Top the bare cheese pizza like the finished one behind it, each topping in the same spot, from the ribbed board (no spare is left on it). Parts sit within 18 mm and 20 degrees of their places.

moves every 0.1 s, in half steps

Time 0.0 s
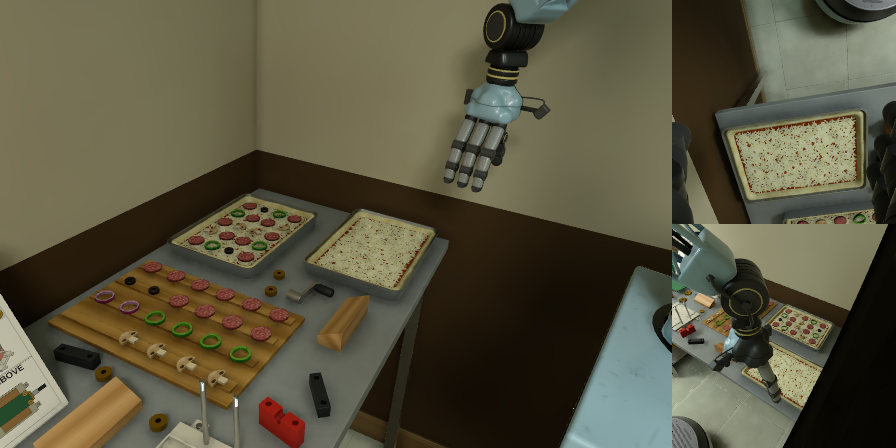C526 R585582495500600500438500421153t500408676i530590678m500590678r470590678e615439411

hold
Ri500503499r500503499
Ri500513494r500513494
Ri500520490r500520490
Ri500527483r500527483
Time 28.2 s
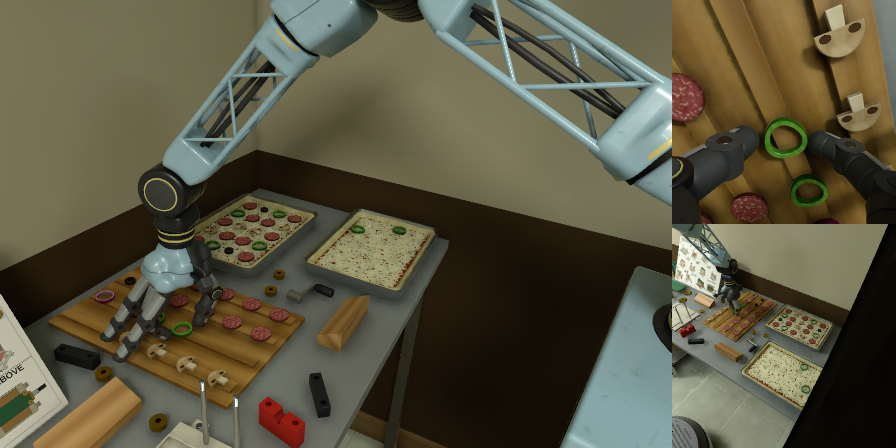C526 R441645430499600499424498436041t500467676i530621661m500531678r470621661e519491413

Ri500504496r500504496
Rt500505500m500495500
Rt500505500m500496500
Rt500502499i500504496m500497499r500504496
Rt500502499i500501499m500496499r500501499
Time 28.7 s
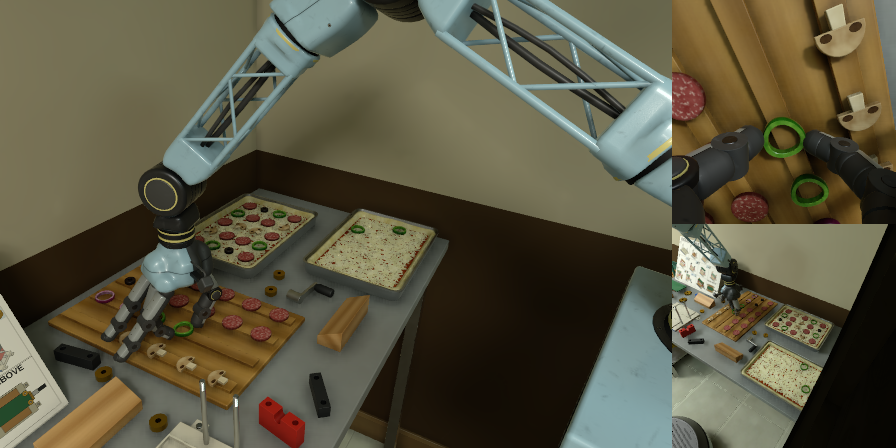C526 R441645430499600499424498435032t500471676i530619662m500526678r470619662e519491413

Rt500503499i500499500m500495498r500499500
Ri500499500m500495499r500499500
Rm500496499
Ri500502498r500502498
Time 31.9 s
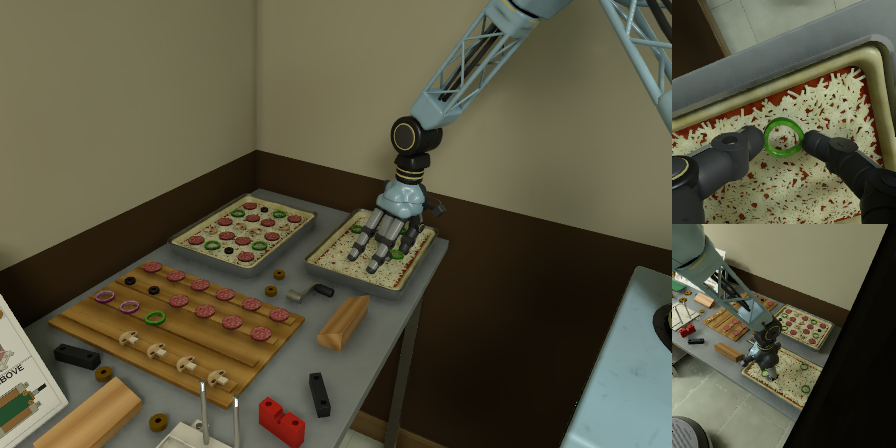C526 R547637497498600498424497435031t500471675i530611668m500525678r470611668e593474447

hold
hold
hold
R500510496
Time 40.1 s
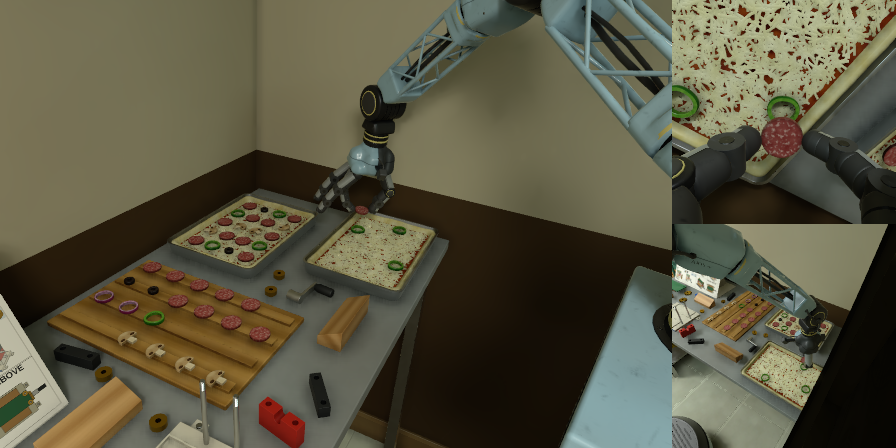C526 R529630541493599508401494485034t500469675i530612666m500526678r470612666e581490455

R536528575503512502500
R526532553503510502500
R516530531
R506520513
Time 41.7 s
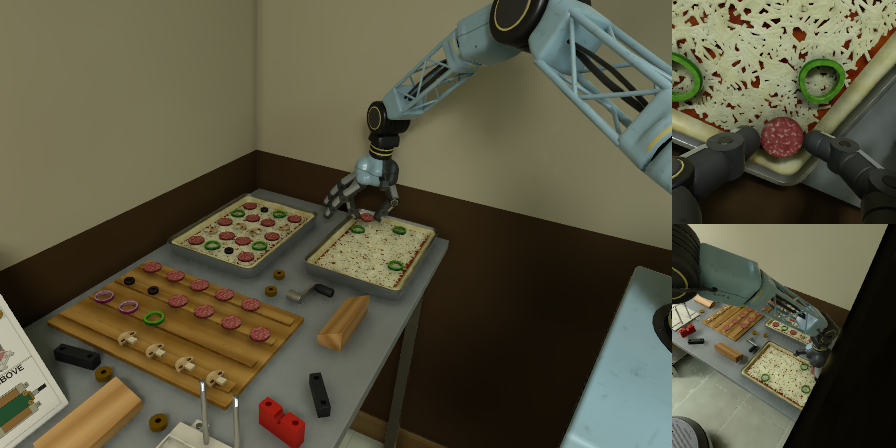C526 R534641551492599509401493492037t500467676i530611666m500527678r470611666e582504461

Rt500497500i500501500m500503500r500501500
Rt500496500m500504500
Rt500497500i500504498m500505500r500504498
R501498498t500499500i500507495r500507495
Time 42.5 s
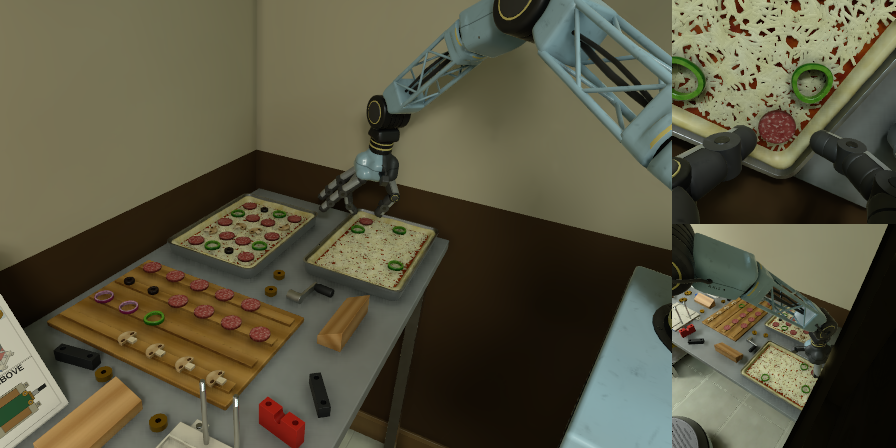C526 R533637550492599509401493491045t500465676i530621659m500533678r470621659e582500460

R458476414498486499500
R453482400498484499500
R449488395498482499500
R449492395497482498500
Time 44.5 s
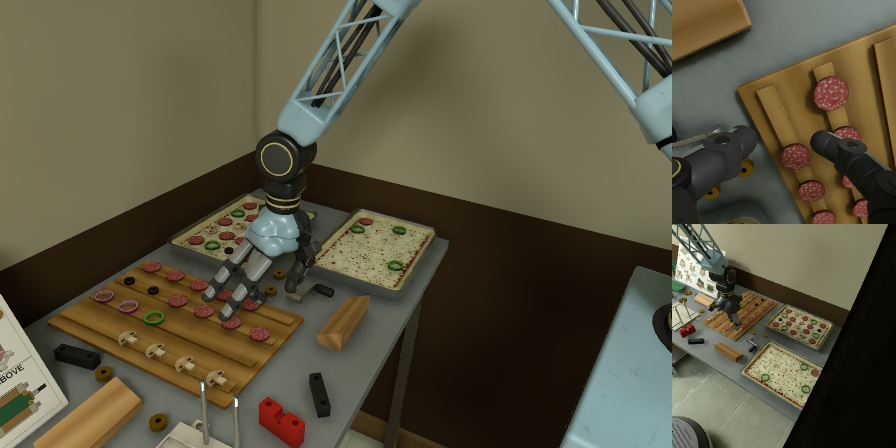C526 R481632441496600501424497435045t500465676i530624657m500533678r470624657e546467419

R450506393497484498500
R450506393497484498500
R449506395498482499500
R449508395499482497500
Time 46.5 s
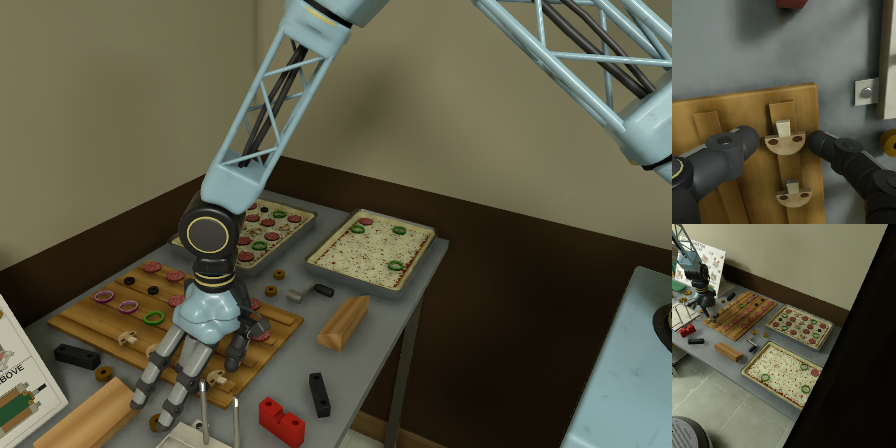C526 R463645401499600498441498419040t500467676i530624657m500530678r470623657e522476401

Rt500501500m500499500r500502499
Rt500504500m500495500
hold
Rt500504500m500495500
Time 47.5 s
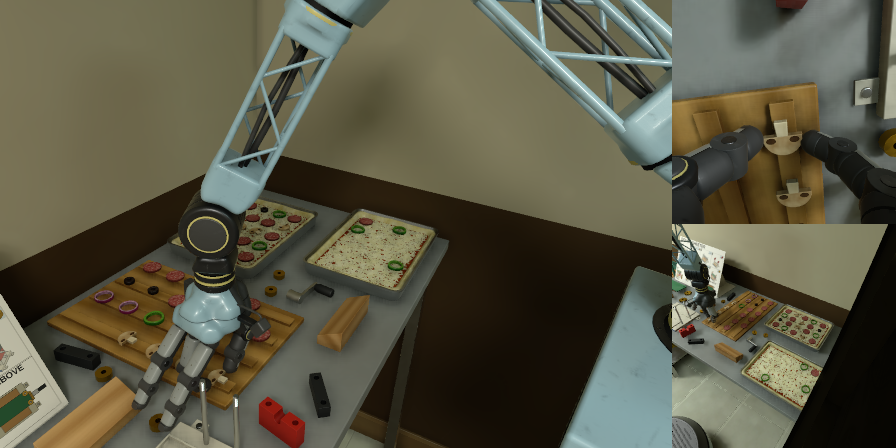C526 R463645401498600498441498419031t500470676i530618663m500525678r470619662e523476401

hold
R500498500r500495504
R500488500i500501499r500497502
R503474502i500503497m500497499
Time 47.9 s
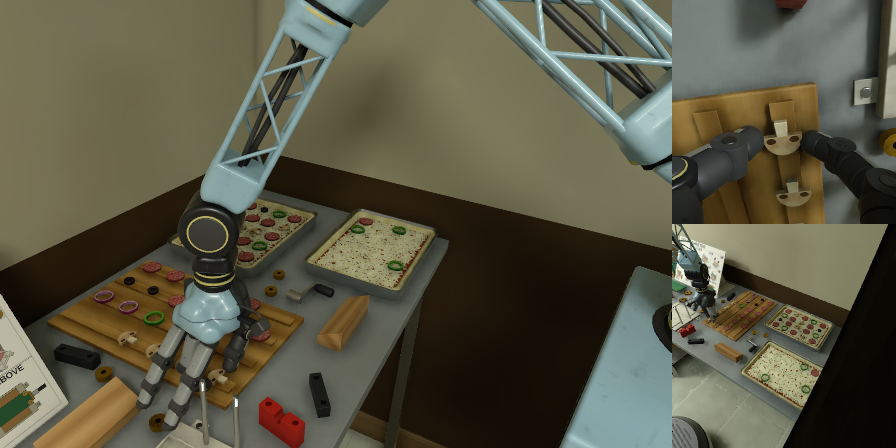C526 R463644401499600498441498419031t500471676i530613666m500524678r470613667e523475401

R521462524
R540460550i500499500
R558466574498502499500i500497502r500501499
R568474585
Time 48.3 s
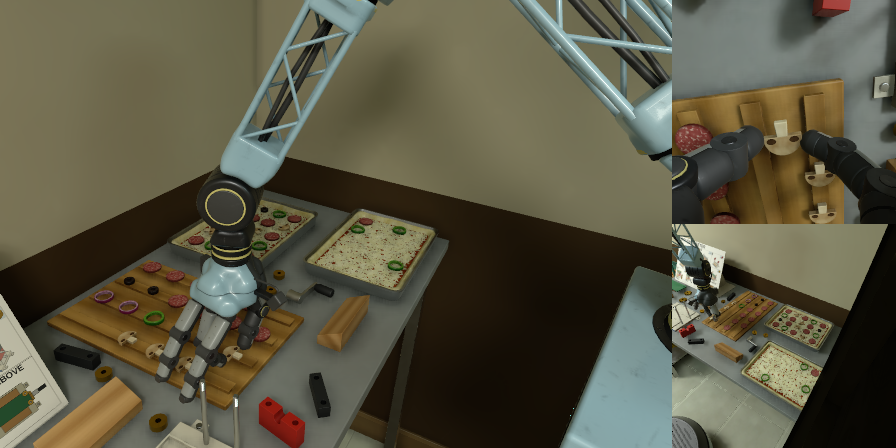C526 R468637408498600498441498419031t500471676i530615665m500524678r470611667e532469406

R574482591
R574486594
R577490593
R574492594
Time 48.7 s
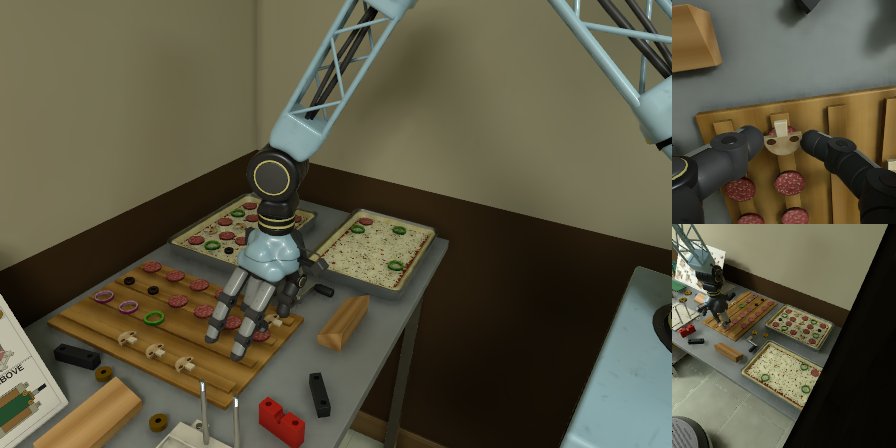C526 R483634426498600498440497420031t500471676i530613666m500524678r470612666e545466417

R574492594
R574494594
R577496593
R574496594
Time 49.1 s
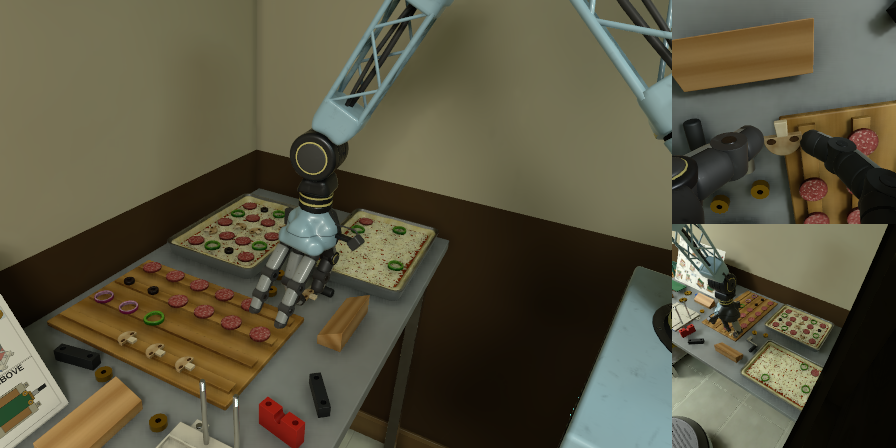C526 R498632445498600497440497420031t500471676i530613666m500524678r470612666e559465427

R574498594
R574498594503502499500
R575500592
R575500592
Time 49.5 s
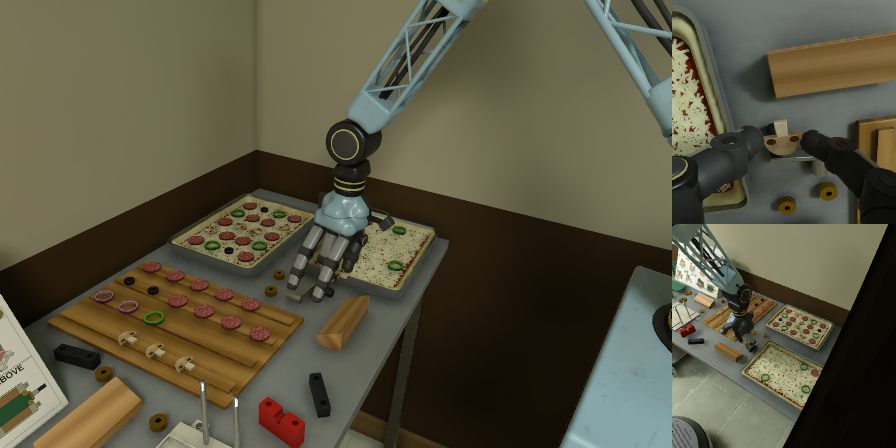C526 R515632467499600498440498420031t500471676i530613666m500524678r470612666e572467435

R574500594
R576502595
R574502594
R574502591500502500500
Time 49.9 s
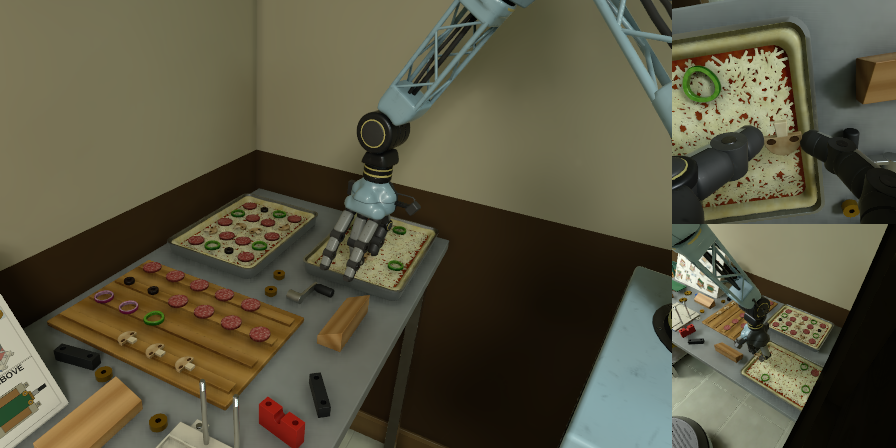C526 R530632486499600498440498420031t500471676i530613666m500524678r470612666e585471443

R574504591
R575506592
R575508592
R574510591
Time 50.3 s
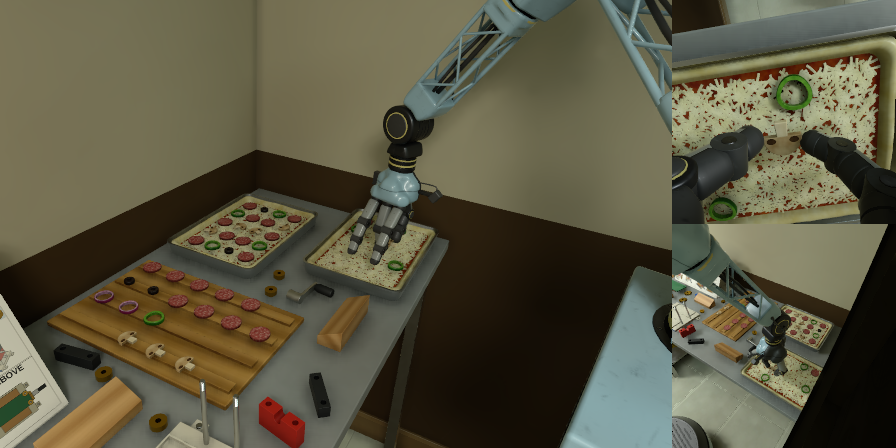C526 R545633505499600497439497421031t500471676i530613666m500524678r470612666e597477450

R568512585
R560514575
R546518556
R531518537
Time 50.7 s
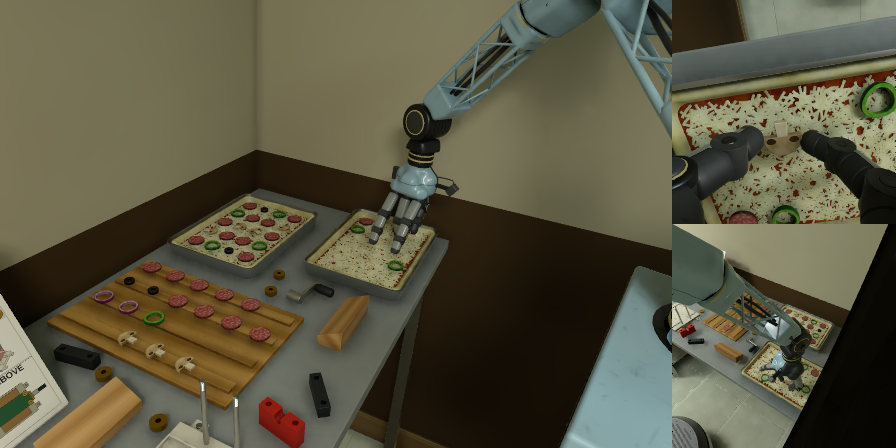C526 R558636521498600497439497421031t500471676i530613666m500524678r470612666e606485456

R516512519
hold
hold
hold
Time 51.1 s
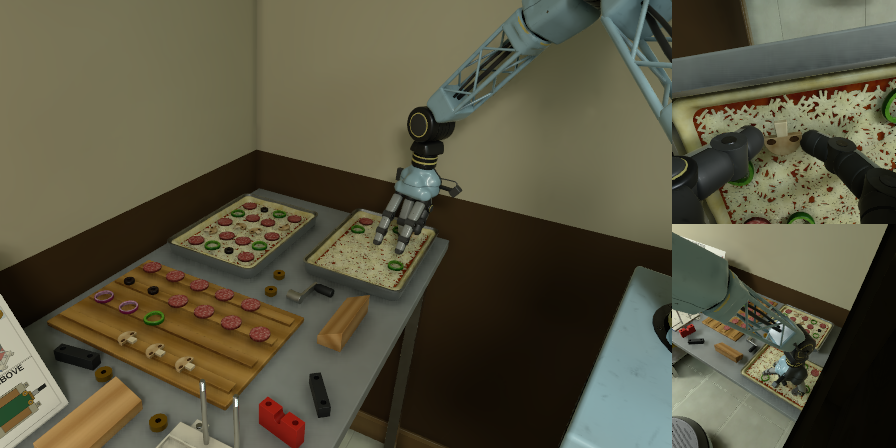C526 R560637523498600498439497421031t500471676i530613666m500524678r470612666e607487457

hold
R500512500
R503522499499500502500t500502500m500498500
R503524499t500501500m500499500
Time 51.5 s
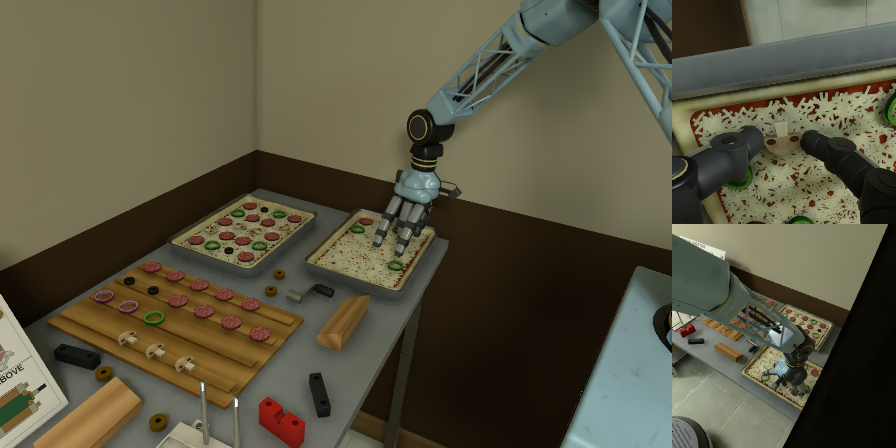C526 R560640523498600498439497421031t500471676i530613666m500524678r470612666e607488458

R502514501t500499500m500501500
hold
R498502499t500499500m500501500
Rt500498500m500501500
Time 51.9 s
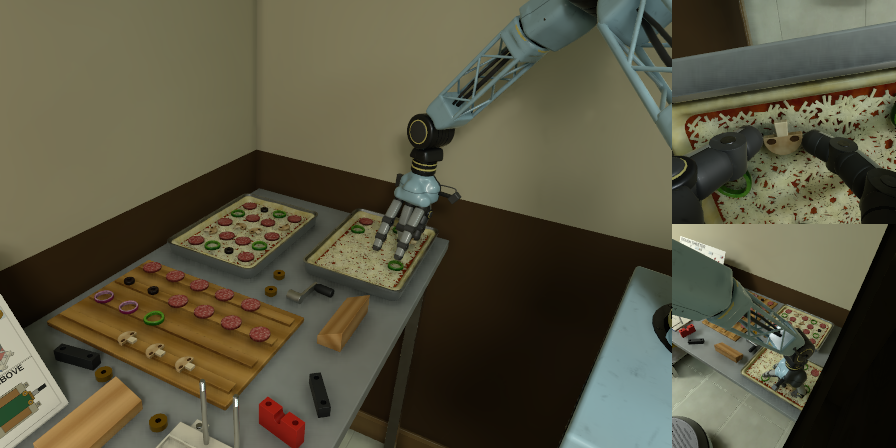C526 R560642523498600497439497421033t500470676i530613666m500526678r470612666e607489458

Rt500497500m500503500
hold
Ri500504497m500504500r500504497
R500498500i500508494r500508494
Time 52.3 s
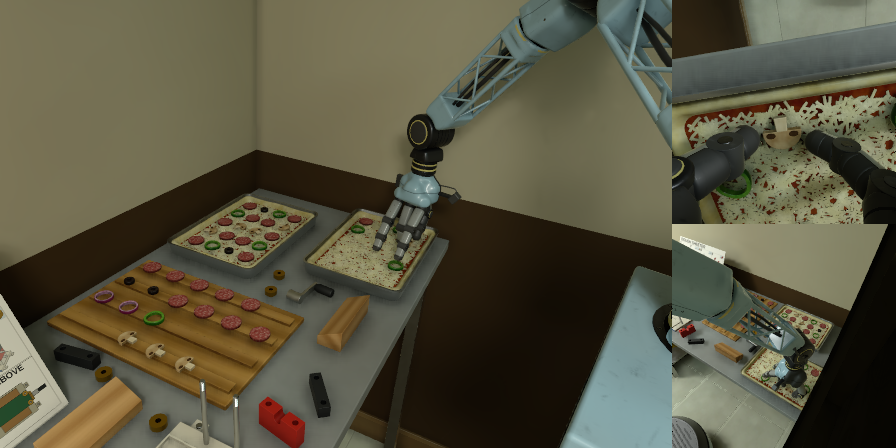C526 R560642523498600497439497421038t500467676i530613666m500528678r470612666e607489458

R500488500t500501500i500509493r500509494
R498474496t500499500i500507494m500502500r500507495
R481466477t500496500i500505496m500505500r500504496
R460466455r500502498
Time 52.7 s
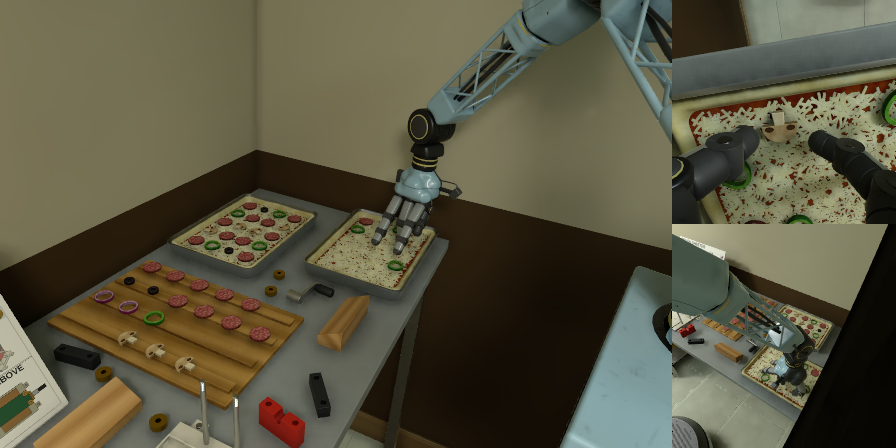C526 R559638522498600498439497421043t500466676i530623658m500532678r470621660e607486457

R438474432r500505496
R427478424501500498500r500505496
R424486417
R424490417
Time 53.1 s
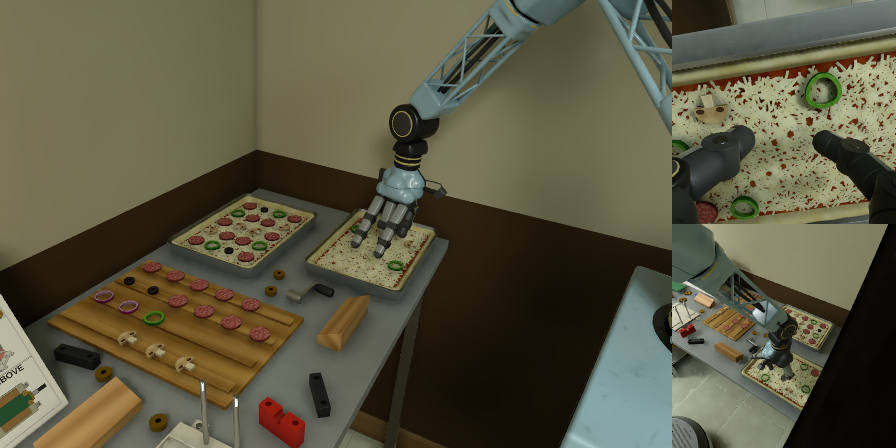C526 R547633509498600498439498421049t500463676i530624657m500535678r470625657e597477450

R425492415
R425494415
R422496416
R424498417
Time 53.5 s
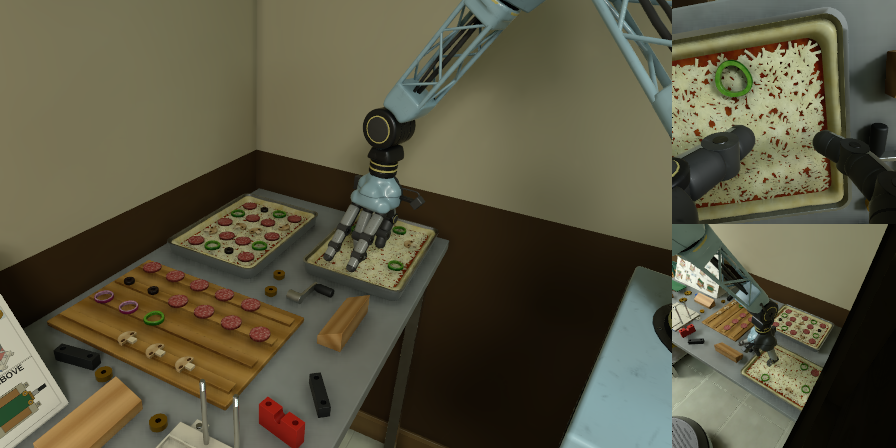C526 R530632490499600499439498421049t500463676i530624657m500535678r470623658e585472444

R424498417500500500500
R425498415
R422500416
R423500419
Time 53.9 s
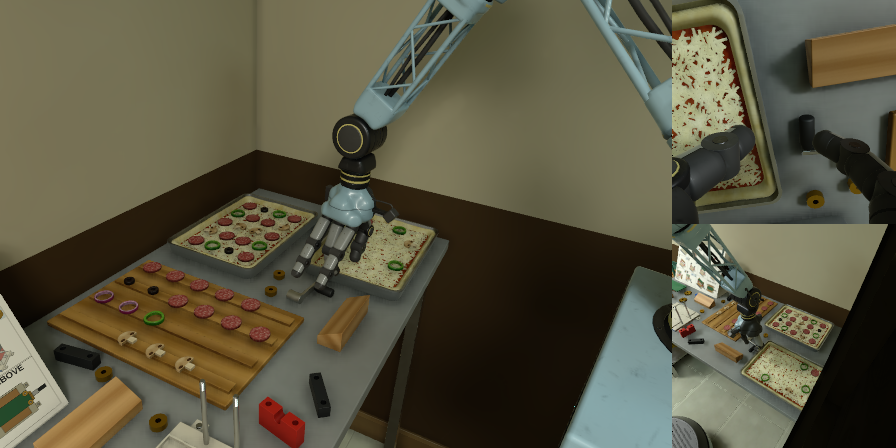C526 R514632472499600499439498421049t500463676i530624657m500535678r470623658e572469437

R424500417
R425502415501500498500
R424504417
R424506417
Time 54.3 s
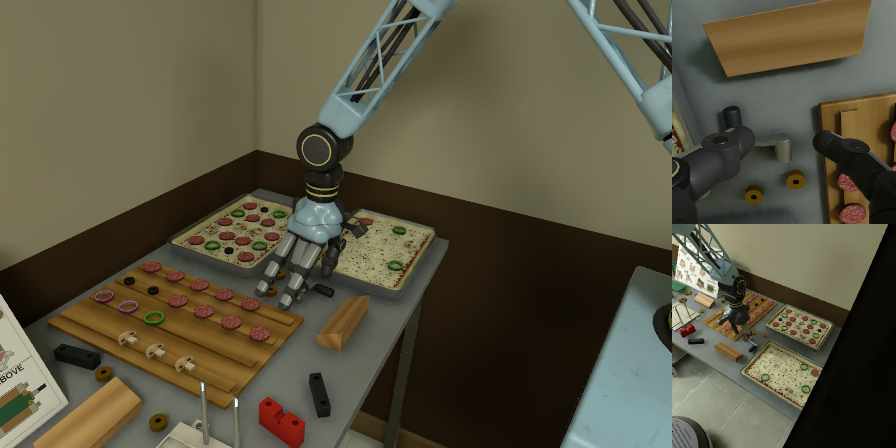C526 R501632457500600499439499421049t500463676i530624657m500535678r470623658e558467428

R424508417
R426510418
R430512423
R440514433
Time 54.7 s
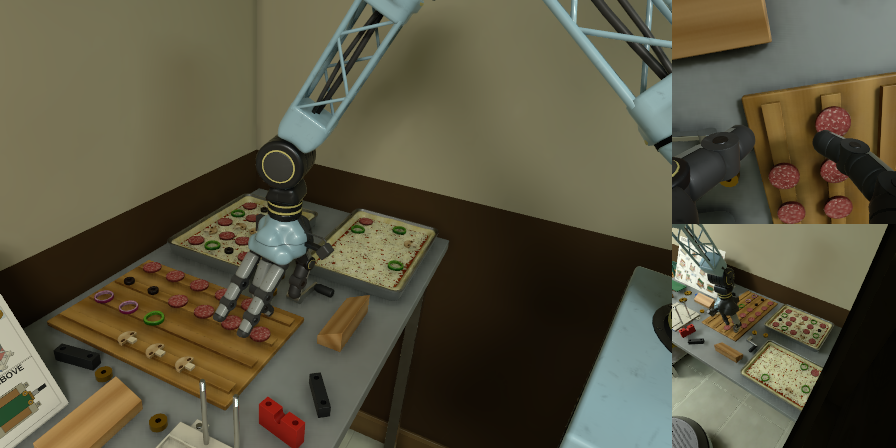C526 R484634439500600500439500421049t500463676i530624657m500535678r470623658e545469420

R455518450
R469518465
R485514482
R496504495
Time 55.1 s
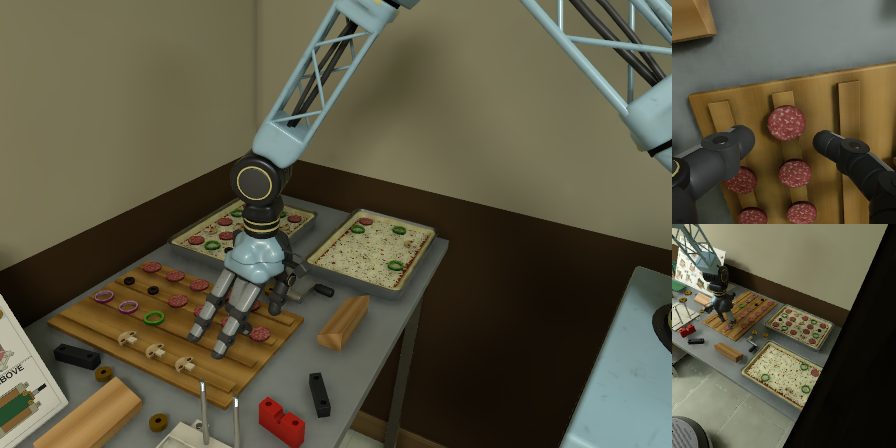C526 R477638431500600500439500421049t500463676i530624657m500535678r470623658e538471416

hold
hold
R498520499
R498538499t500502500m500498500
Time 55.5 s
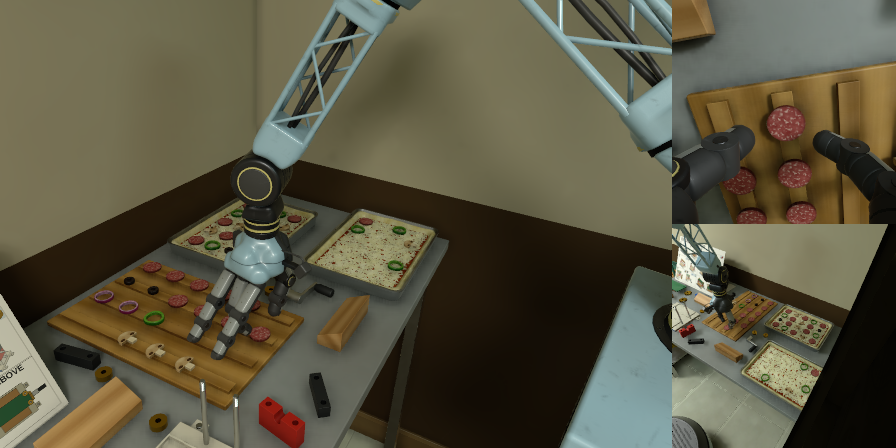C526 R477638431500600499439499421049t500463676i530624657m500535678r470623658e538472417

R498542499t500503500i500499501m500495499r500500499
R500528500t500501500i500500499m500498500r500501499
Rt500501500r500503497
R502504501i500501499r500503497
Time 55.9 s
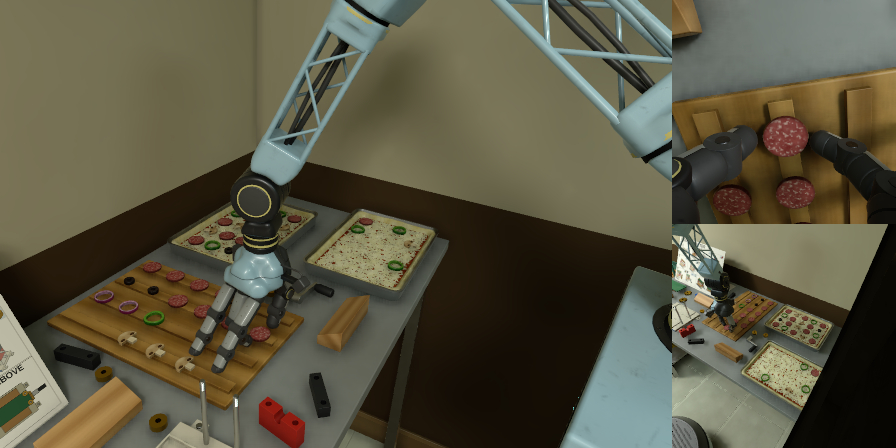C526 R477645431500600499439499421045t500465676i530623658m500533678r470621660e535476418

Rr500504496
R500502500t500501500m500498500r500503497
Rt500505500m500494500
hold
Rm500495500
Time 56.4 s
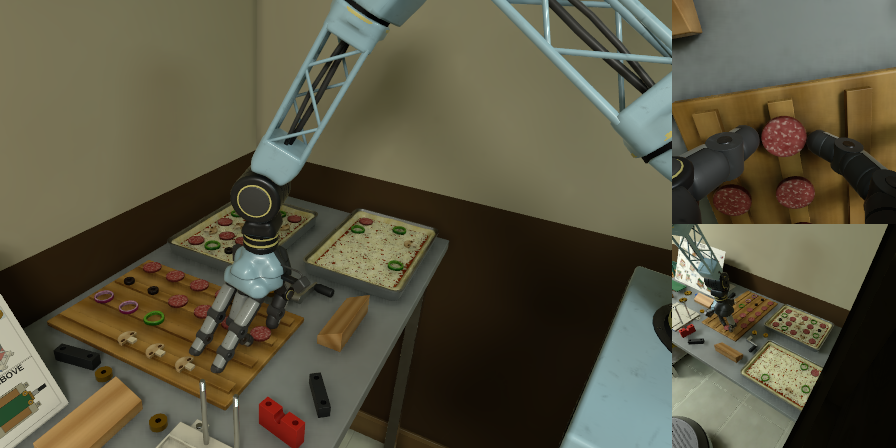C526 R477645431500600500439499421039t500467676i530625657m500529678r470621661e535476418

Rt500505500m500496500
Rt500502500i500499501m500496499
Rt500502499i500494505m500495498r500501499
Rt500503499i500493506m500494498r500499501
Ri500492506r500498501
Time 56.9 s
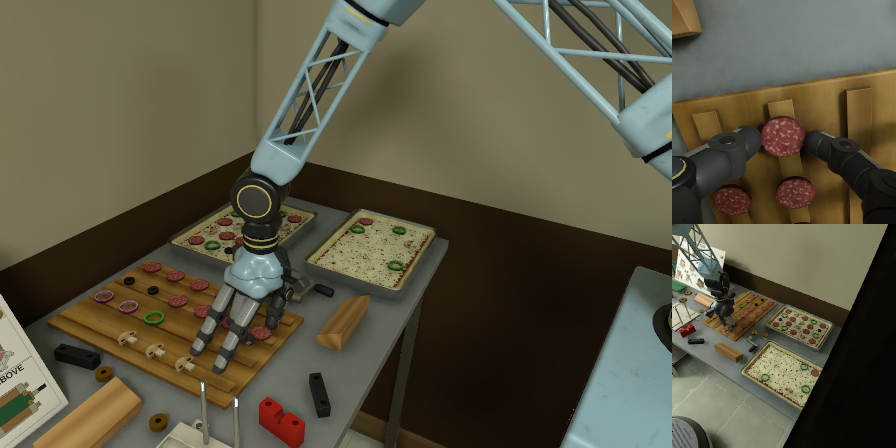C526 R477645431500600500439500421035t500469676i530621660m500527678r470619662e535476418

Ri500493506r500499501
Ri500494505r500499501
R500500500i500495503r500496503
R500488500i500499500m500497500r500499501
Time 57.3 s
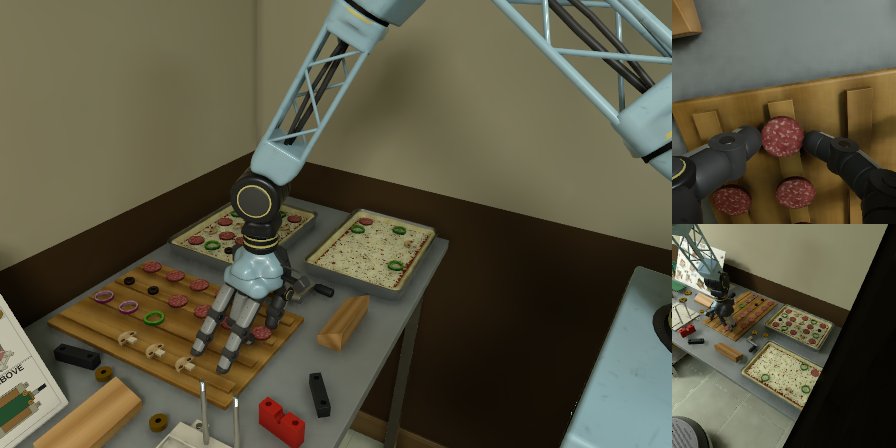C526 R477645431500600500439500421034t500469676i530612667m500526678r470617664e535476418

R502474504i500500499
R518458520502502501500i500501500r500500499
R538454541502506501500r500500499
R557458564499508502500m500496499r500499500
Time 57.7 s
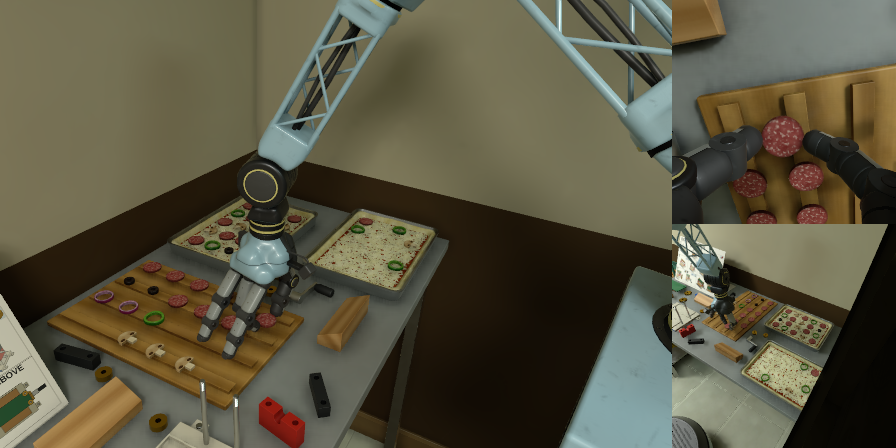C526 R480638435499600501438500422034t500469676i530613666m500526678r470615664e540471418

R569468579499510502500i500500499r500497502
R574476586501510503500i500502498
R574482586502510501500i500501499
R576486587502510501500
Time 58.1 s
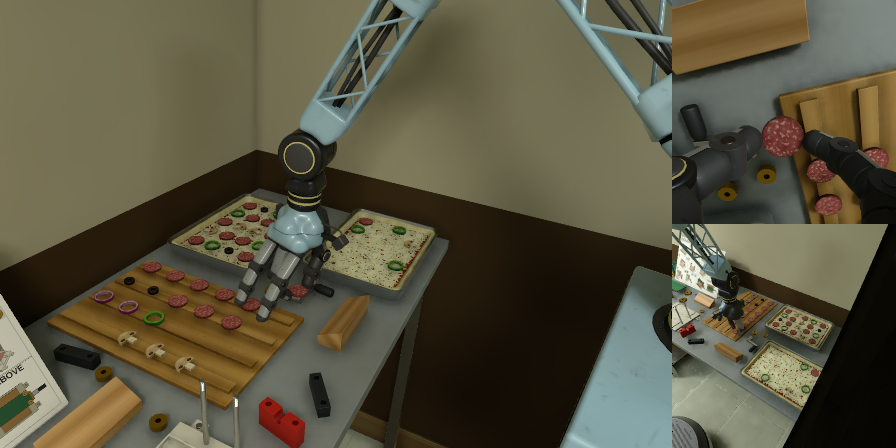C526 R492633449497600501433499426033t500469676i530613666m500526678r470613666e554467425

R578490588502510501500
R578492588501510503500
R576492587502510501500
R576494587502510501500
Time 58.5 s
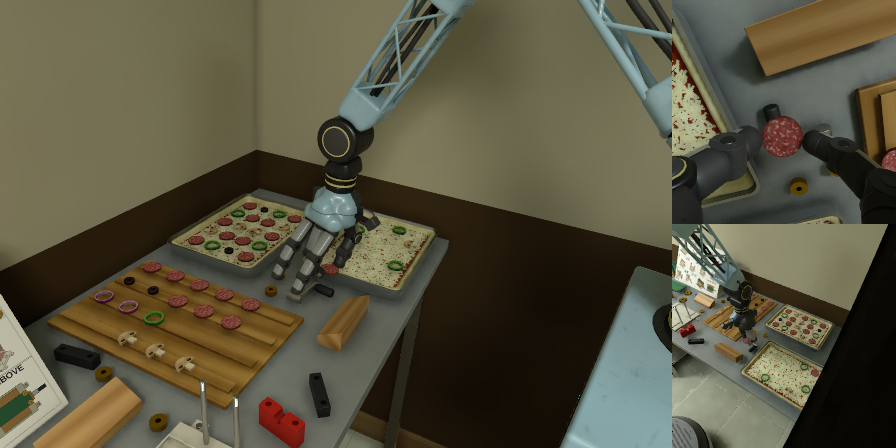C526 R510630469496600502427498431033t500469676i530613666m500526678r470613666e567466433

R576496587502510501500
R578498588502510501500
R576498587503510502500
R576498587503510502500
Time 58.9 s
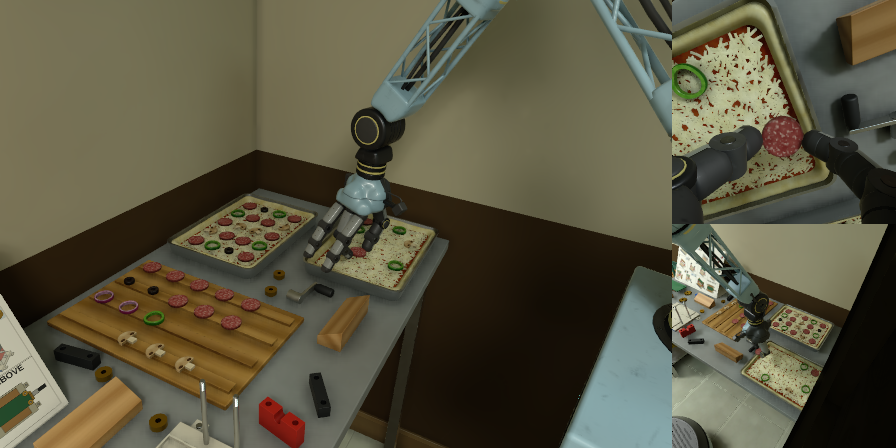C526 R523630485496600503423498436033t500469676i530613666m500526678r470613666e580468439

R576500587502510501500
R576500587502510501500
R576502587503510502500
R577504586503510502500
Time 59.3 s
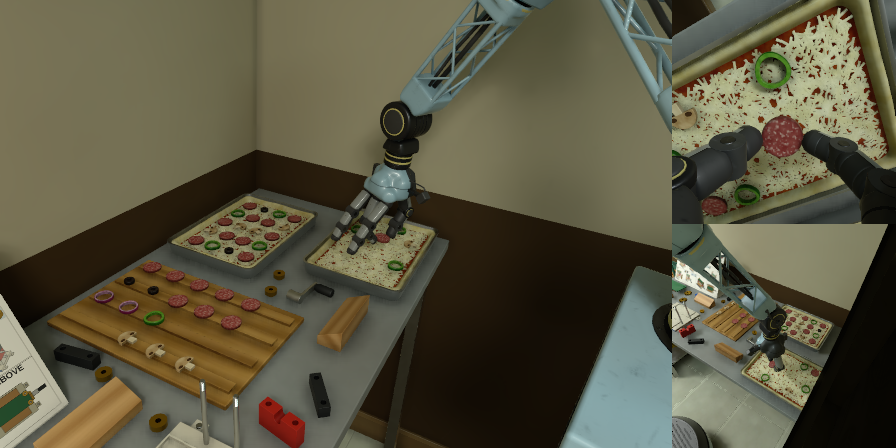C526 R540630506494600504418498442033t500469676i530613666m500526678r470613666e592472446

R578506588503510502500
R575508589502510501500
R574510586502510501500
R569512579503508502500
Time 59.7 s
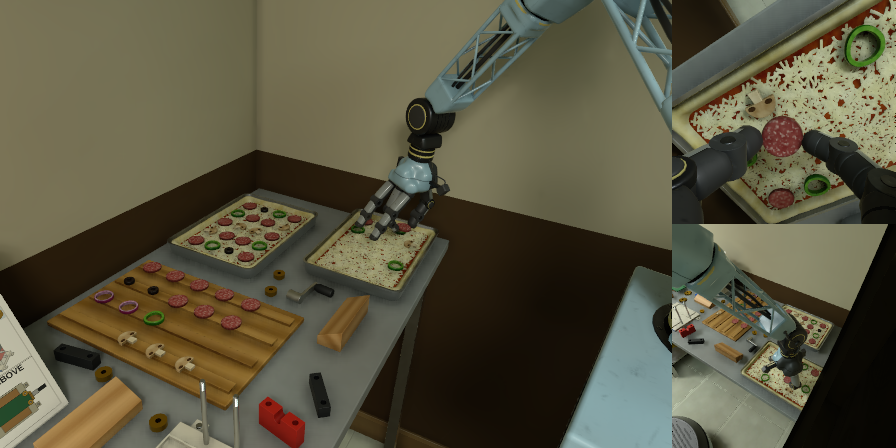C526 R556631524493600506415497448033t500470676i530613666m500526678r470613666e602479452

R561514569503508502500
R546518551502506501500
R530518536502504501500
R514512515
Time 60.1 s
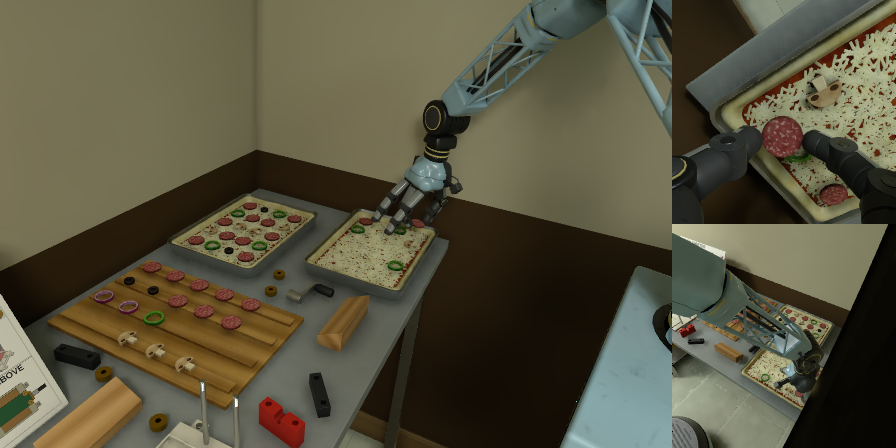C526 R566635535492599507413497452033t500470676i530613666m500526678r470613666e609486457

R506502506
hold
hold
R501512498
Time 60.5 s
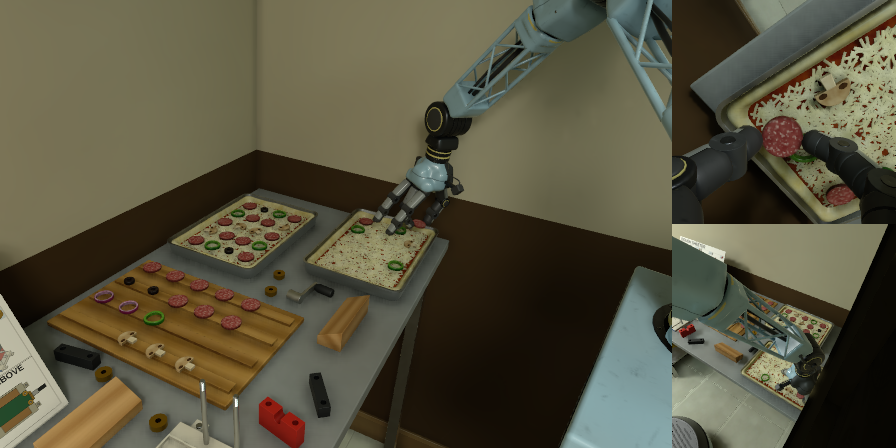C526 R566635536492599507412497452033t500470676i530613666m500526678r470613666e609486457

R504522498m500498500
R503524499t500501500m500499500
R500514500t500499500m500501500
R500506500
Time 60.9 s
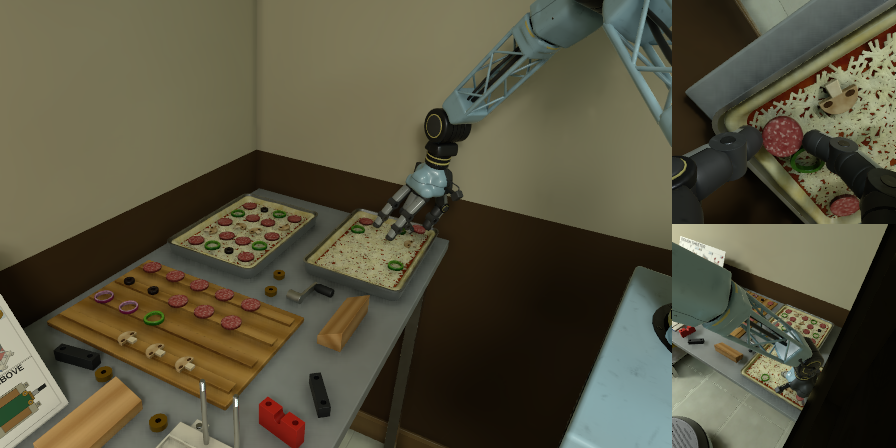C526 R567639536492599507412497452034t500469676i530613666m500526678r470613666e609489458

R501502498t500498500m500501500
Rm500501500
Rt500497500m500503500
R500500500t500496500i500504497m500506500r500504497
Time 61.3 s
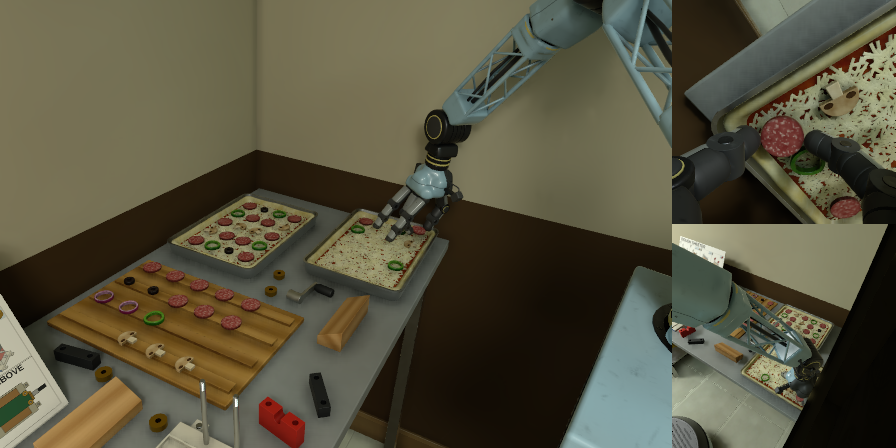C526 R567640536492599507412497452038t500467676i530613666m500528678r470613666e609489458

Ri500507494r500508494
Rt500498500i500508493r500509493
R500498500i500507494r500507494
R500486500r500505496
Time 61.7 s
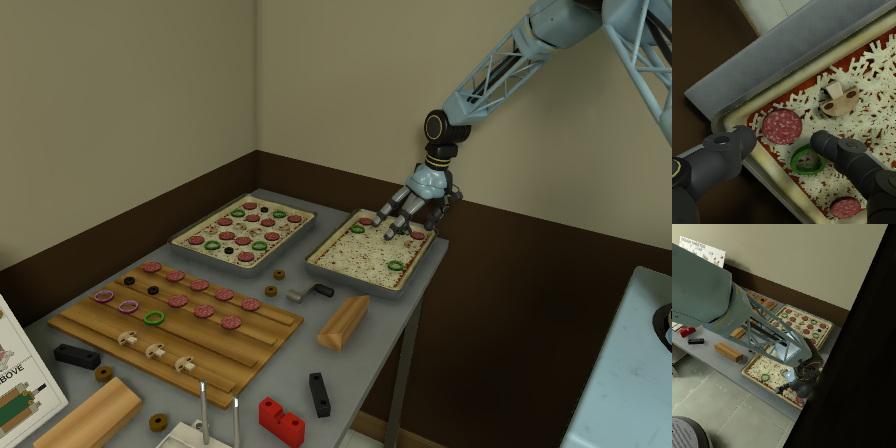C526 R567640536492599507412497452046t500464676i530621659m500533678r470621659e609489458

R496472495t500499500i500503498m500502500
R479458480498500499500
R457454463498498499500t500499500
R431458444499498497500
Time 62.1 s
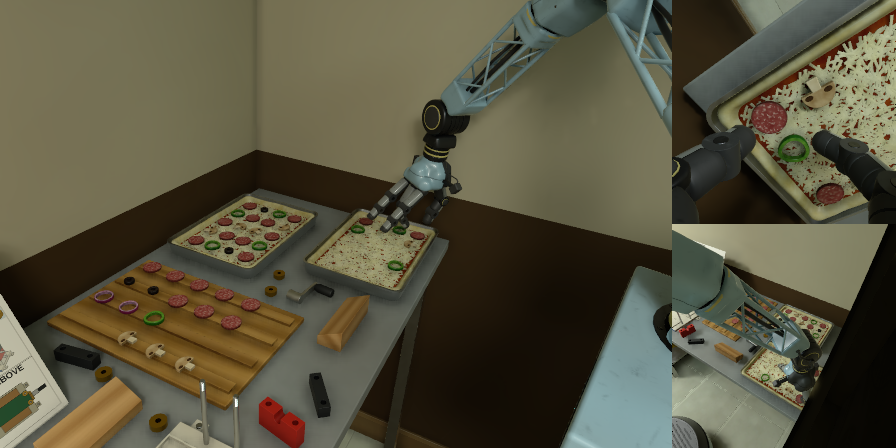C526 R563632532493599507413497452048t500464676i530624657m500535678r470625657e607483455

R416470431499496497500
R407480426497496498500
R408486424497496498500
R409490422497496498500
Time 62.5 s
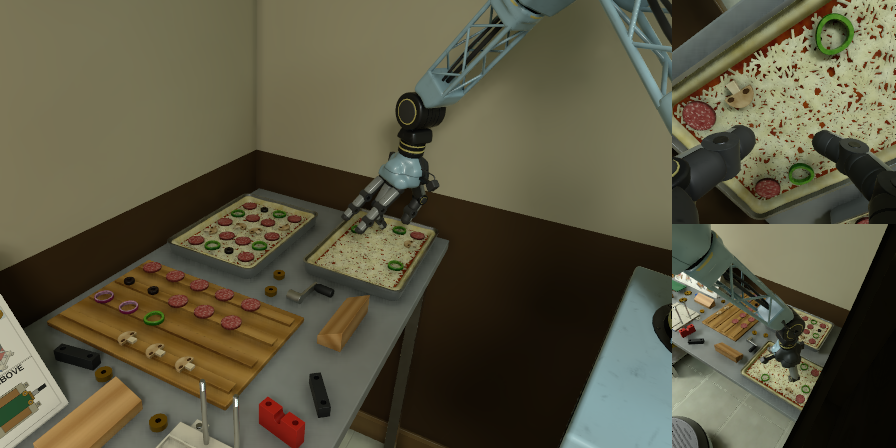C526 R548628520494600506414498450048t500463676i530624657m500535678r470625657e595475448

R408490424
R406494423497496498500
R408496424
R408498424497496498500
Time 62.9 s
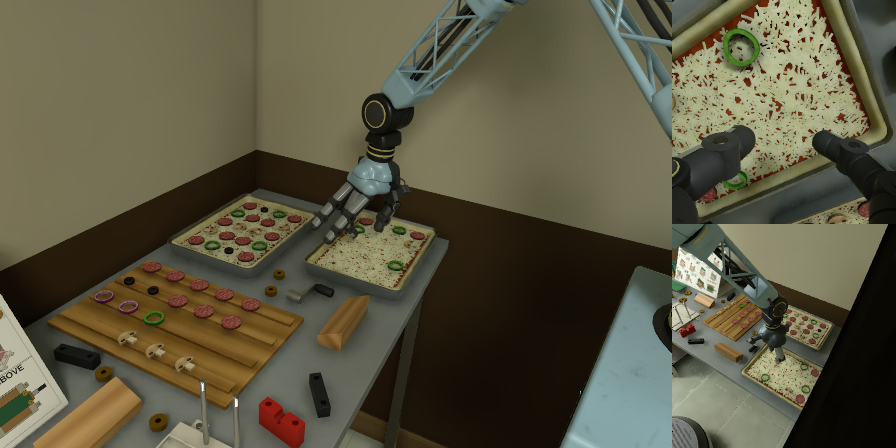C526 R527626502495600504415498447049t500463676i530624657m500535678r470624657e582471442

R409500422
R409502422497496498500
R408502424
R408504424498496499500
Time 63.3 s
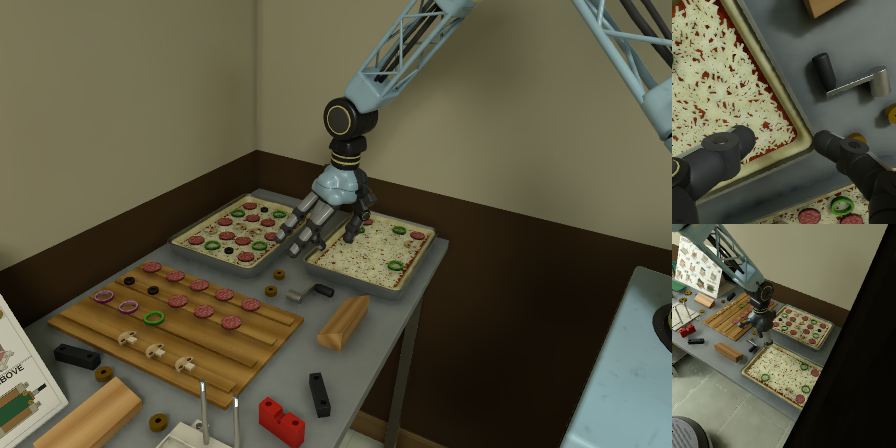C526 R511627488497600503416499446049t500463676i530624657m500535678r470624657e569470436

R408506424498496499500
R409508422497496498500
R408510424497496498500
R408514424498496499500
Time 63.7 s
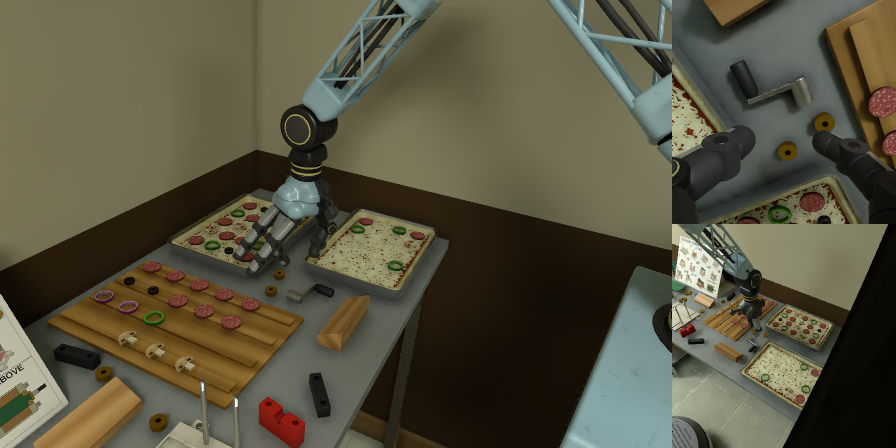C526 R490628470498600501418499443049t500463676i530624657m500535678r470624657e555471430

R410520425498496499500
R418526430498496499500
R430532442
R453534458498498499500
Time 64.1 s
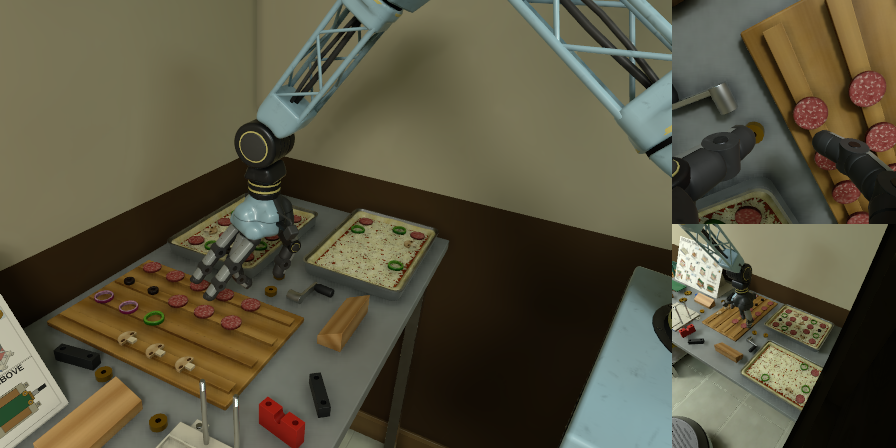C526 R473633456500600500419500441049t500463676i530624657m500535678r470624657e542476425

R470532475
R487520490500498500500
hold
R500500500
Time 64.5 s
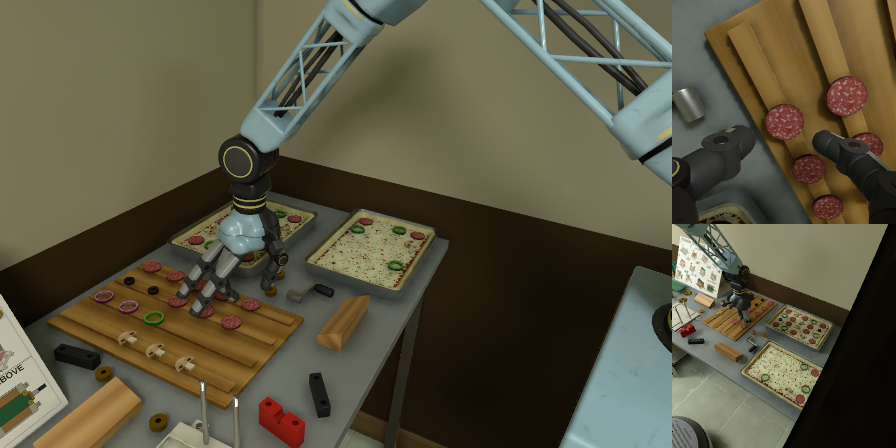C526 R469638453500600500420500440049t500463676i530624657m500535678r470624657e538480424

hold
R502504501
R503520499
R502536497t500501500m500498500
